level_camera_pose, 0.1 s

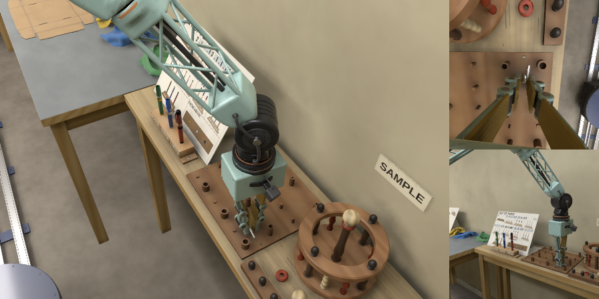R 60 845 579, 1 100 1, -93 1 -38, 13. Camera 869, 0 71 71, 100 0 0
R515711395501600501407501462013

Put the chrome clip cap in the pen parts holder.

R515711395501600501407501462028
